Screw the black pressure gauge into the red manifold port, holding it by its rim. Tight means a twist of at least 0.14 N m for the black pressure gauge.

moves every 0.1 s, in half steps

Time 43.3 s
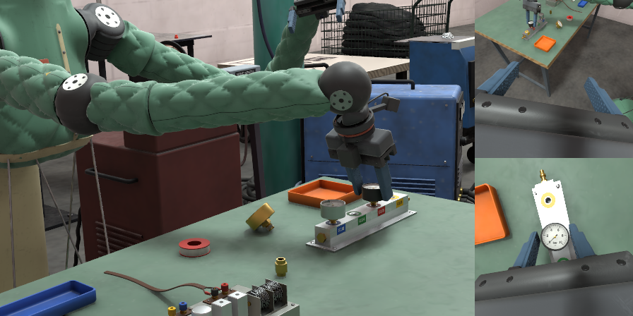C514 R558600591526593527571500429050e425557624 L547536739483549414407521530110e511602856

R494496499
hold
hold
R494494504500502500500
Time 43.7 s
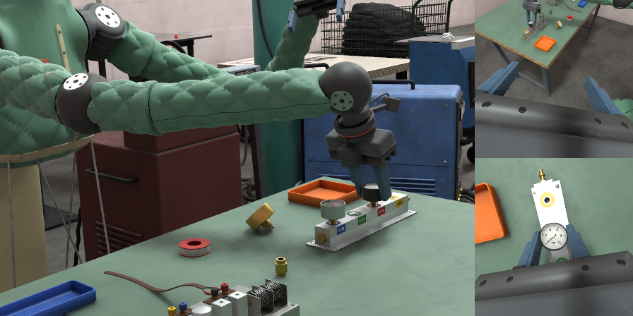C514 R558600590526593526571500430041e425557624 L547536739483549414407521530110e511602856

R494494504500510500490
R495494502500522500500
R496496500500538500500
R496496500500554500500
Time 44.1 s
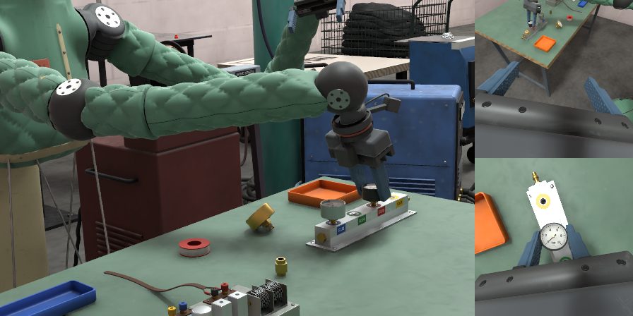C514 R558600590530593522559500419041e421560620 L547536739483549414407521530110e511602856

R496496498500566500500e489526495
R496494498500572500500
R496494500500574500500
R496494500500574500500
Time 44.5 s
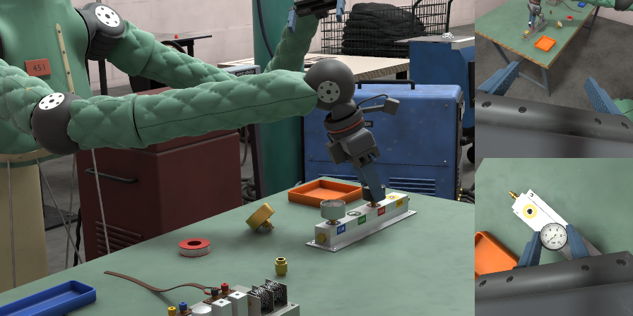C514 R559600590537593504511500401041e415565615 L547536739483549414407521530110e511602856

R496494500500574500500
R496496500500574500500
R496496500500574500500
R496496500501576498500
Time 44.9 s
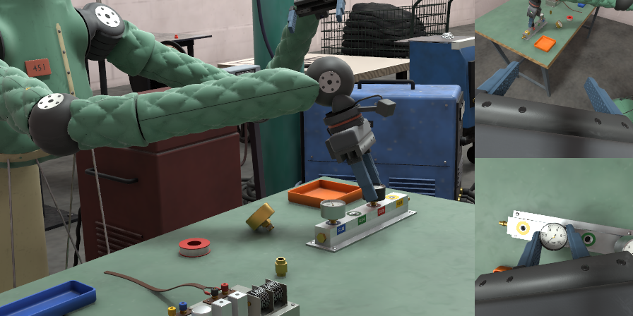C514 R559600589533593483457499410041e415565615 L547536739483549414407521530110e511602856

R496496500501576498500e547500541
R493496501500576500500
R495496502500576500500
R495496502502576501500
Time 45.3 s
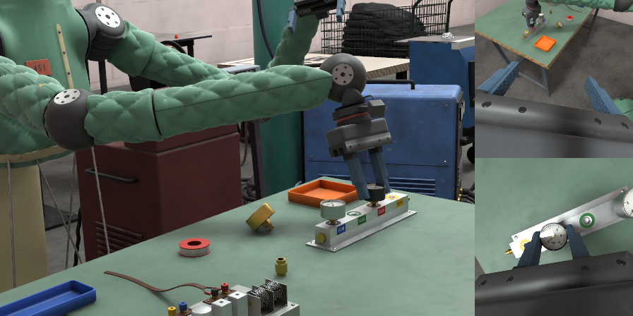C514 R558600589519593468415499447041e421564621 L547536739483549415407521530110e511602856

R493496501500574500500
R493496501500574500500
R492496503500570500500
R492496503500560500500
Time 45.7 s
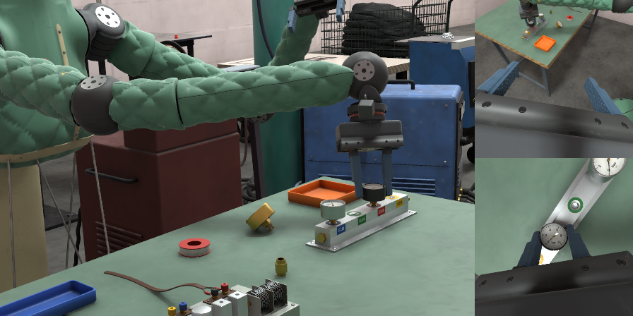C514 R558600589500593462400500499041e432559632 L547536739483549415407521530110e511602856

R491496505500544500500
R491496505500530500500
R491496505500516500500
hold
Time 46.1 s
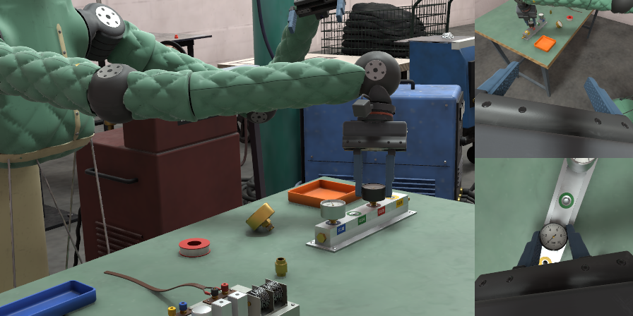C514 R558600589491593463403500522041e438555638 L547536739483549415407521530110e511602856

hold
R491496505500502500510
R493496506500502500509
hold
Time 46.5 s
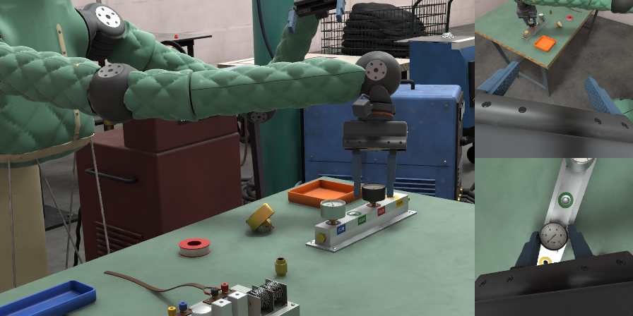C514 R558600589491593463403500523050e438555639 L547536739483549414407521530110e511602856

hold
R493496501500498500500
R496498500500490500500
R496498500501480498500
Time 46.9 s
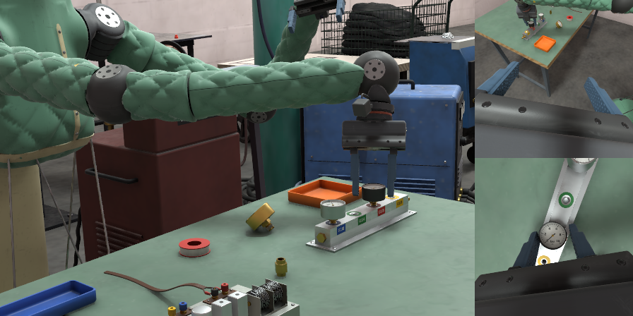C514 R557600589493593463402500518050e437556638 L547536739483549414407521530110e511602856

R498496499501464498500
R499496497500448500500
R497496501500436500500
R497496501501430498500e472526470
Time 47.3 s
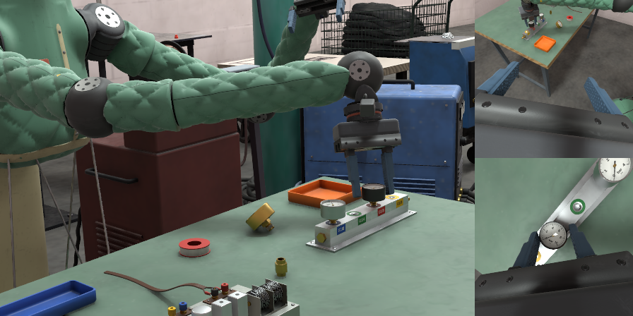C514 R558600589506592462401499483050e428560628 L547536739483549414407521530110e511602856

R498498499503426499500
R499500502502424501500
R499496502501428498500
R499496502501428498500
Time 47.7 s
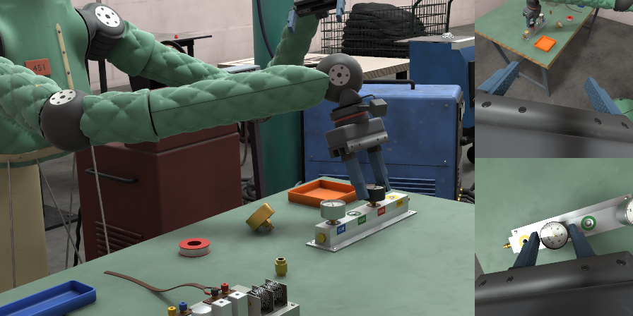C514 R558600589527593474431499428050e419564619 L547536739483549414407521530110e511602856

R497496501500428500500
R497496501500428500500
R497496501503426499500
R497496501503426499500
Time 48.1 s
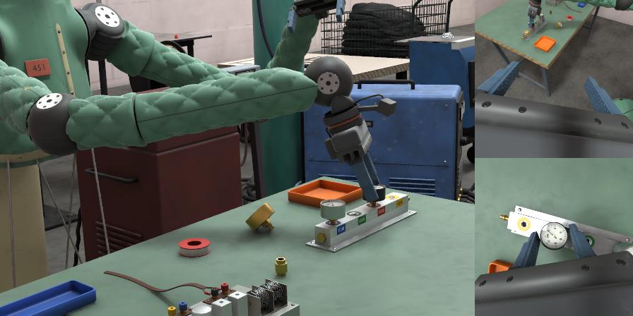C514 R558600590536593492480500402050e414565615 L547536739483549414407521530110e511602856

R497496503501428498500
R497496503501428498500e533496528
R497496503500426500500
R496498505500426500500
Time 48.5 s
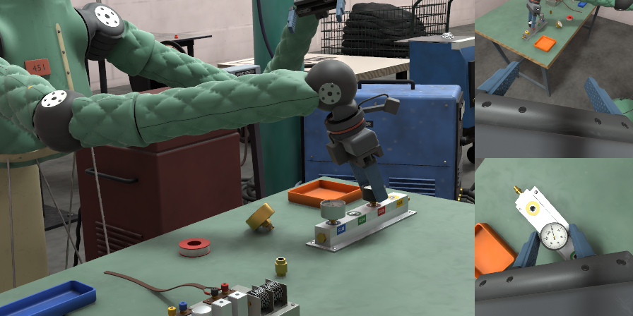C514 R559600590535593513535500406050e416564617 L547536739483549415407521530110e511602856

R495496502500434500500
R493498501500440500500
R494494504501456498500
R492496503500472500483
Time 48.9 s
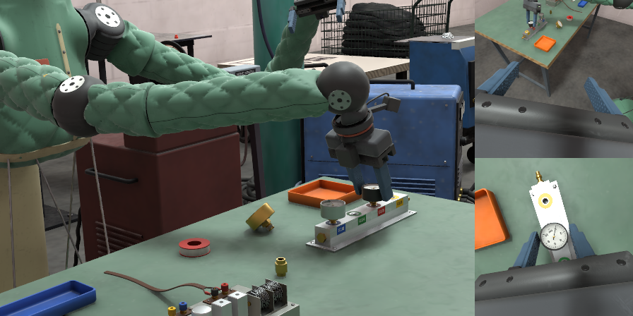C514 R558600590527593526568500427050e424558623 L547536739483549415407521530110e511602856

R492496503500488500500
hold
hold
hold
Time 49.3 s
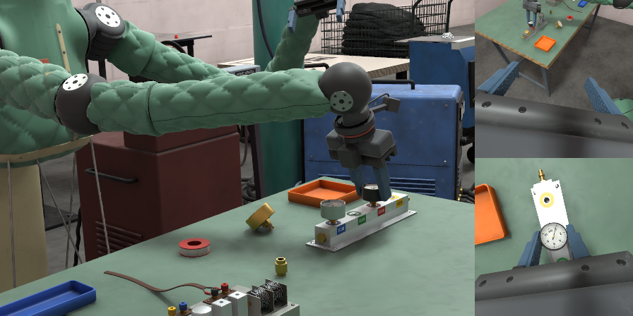C514 R558600590527593527571500429041e425557624 L547536738483549415407521530110e511602856

R494494504500508500500
R495494502500520500500
R496494500500538500500
R496494500500554500500
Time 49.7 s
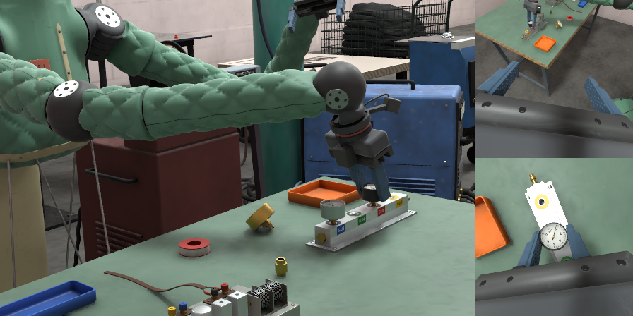C514 R558600590531593520555500416041e421560620 L547536739483549414407521530110e511602856

R496494498500566500500
R496494498500574500500e491522496
R496494500500574500500
R497494501502574501500
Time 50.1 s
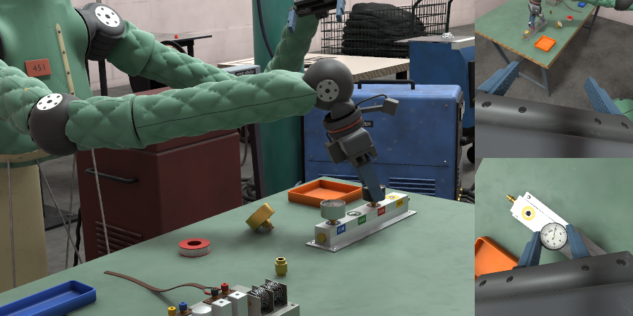C514 R559600590537593501504499400041e414565615 L547536739483549414407521530110e511602856

R497494501502574501500
R496494500500576500500
R496494500500574500500
R496494500501574498500
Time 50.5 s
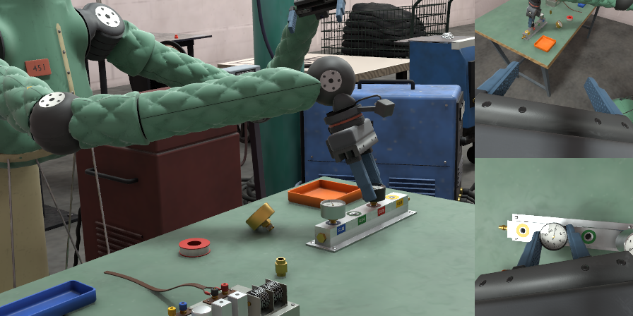C514 R558600589532593481450499413041e415565615 L547536739483549415407521530110e511602856

R496496500501574498500
R496496500500574500500e554496551
R495496502500576500500
R495496502501576498500
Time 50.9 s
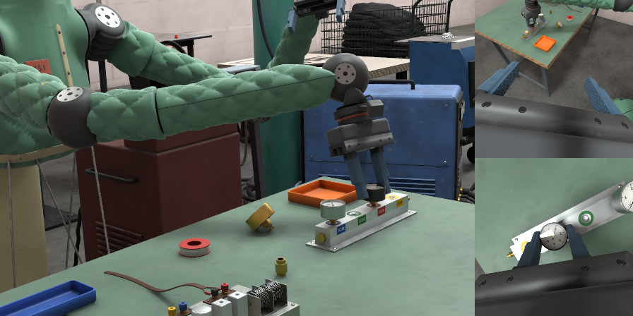C514 R558600589517593466412499453041e421563621 L547536739483549415407521530110e511602856

R495496502501576498500
R493496501501576498500
R493496501501570498500
R493496501500564500500
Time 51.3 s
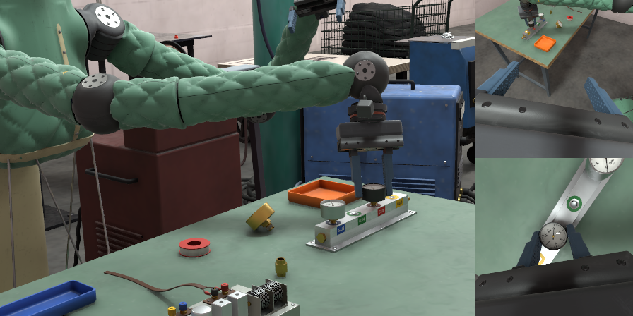C514 R558600589501593463400500497042e431559631 L547536739483549415407521530110e511602856

R492496503500550500500
R491496505500532500500
hold
R491496500500508500500
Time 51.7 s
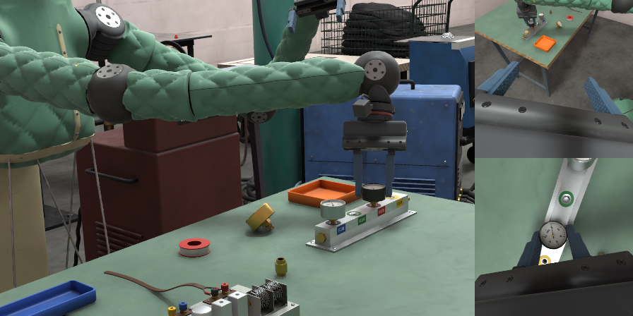C514 R558600589492593464402500521041e437555638 L547536739483549415407521530110e511602856

hold
hold
R493496501500502500510
hold
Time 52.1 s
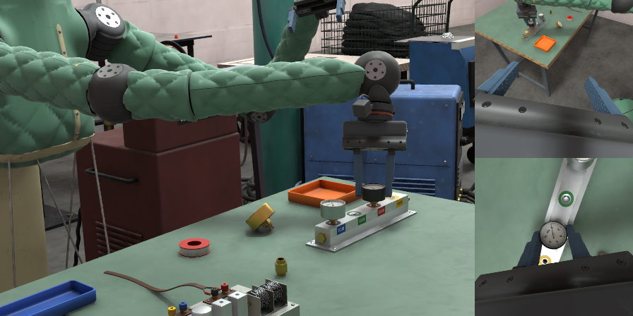C514 R558600589492593464402500522050e437555638 L547536739483549414407521530110e511602856

hold
hold
R494492504
R495476506
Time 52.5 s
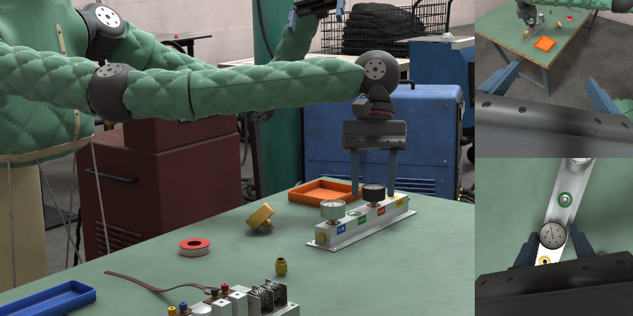C514 R557599589491593464403500523051e438555638 L547536739483549414407521530110e511602856

R496458509498498499503
R494440513498486495500
R487436514497470492506
R477448512496456489500
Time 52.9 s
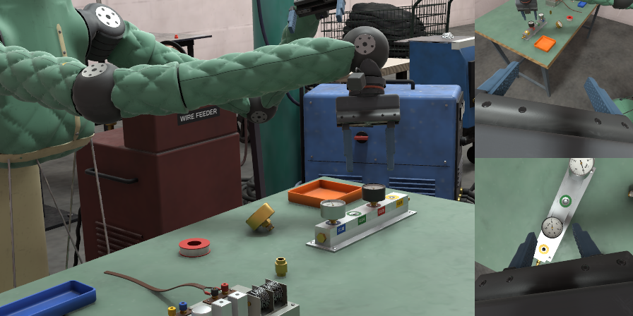C514 R556587592501592461400504507060e432554631 L547536739483549414407521530110e511602856

R474460514493444486500e434536433 L496496498
R469468515490436484506e426542431
R468472518483432484500
R466470517477430483507
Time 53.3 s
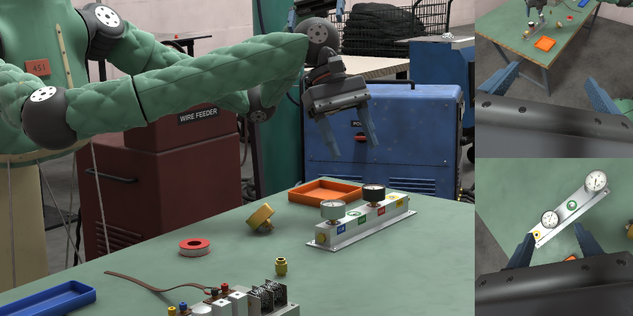C514 R550581596531586459410513459073e412562612 L547536739483549414407521530110e511602856

R466468517472430485500 L497496501
R464468517468432483505
R466472517465438484500
R472476514469452486500
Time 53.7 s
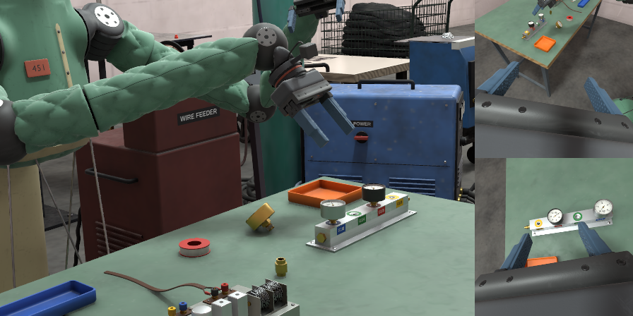C514 R544575599557572461437507422078e391565599 L547536739483549414407521530110e511602856

R480480511476466489500
R488488508485478493500
R494494504
R496498500500498500503
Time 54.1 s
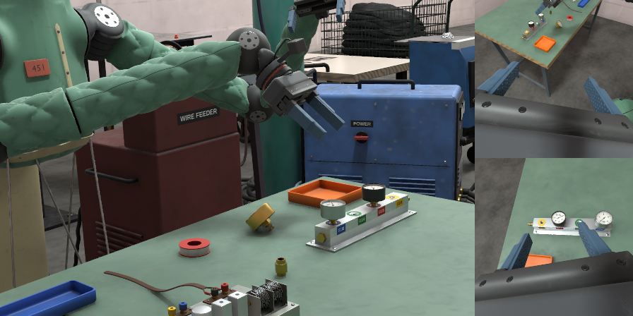C514 R541573601567565463452500412078e384565596 L547536739483549414407521530110e511602856

hold
hold
hold
hold
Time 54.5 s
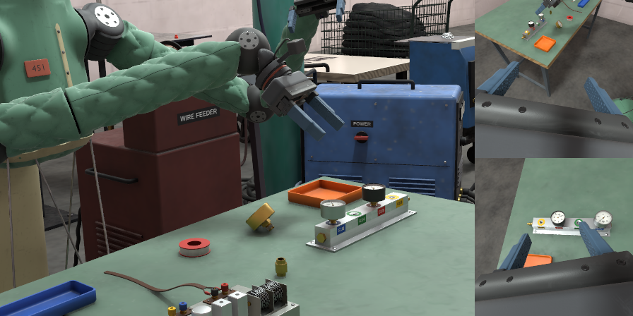C514 R541573601567565463452500412081e384565595 L547536739483549415407521530110e511602856

hold
hold
hold
hold
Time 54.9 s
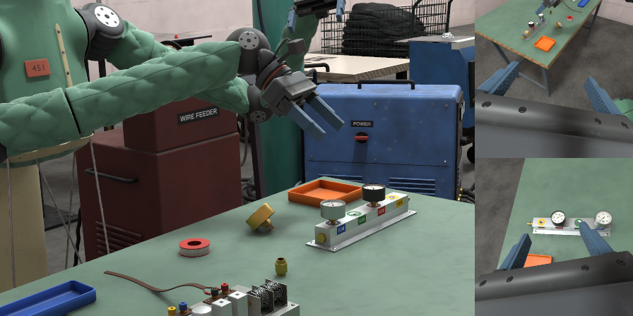C514 R541573601567565463452500412081e384565595 L547536739483549415407521530110e511602856

hold
hold
hold
hold
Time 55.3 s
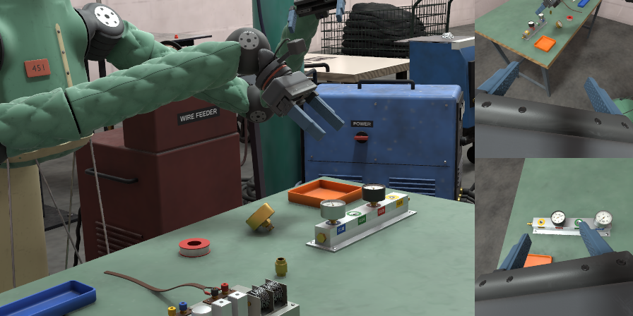C514 R541573601567565463452500412081e384565595 L547536739483549415407521530110e511602856

done
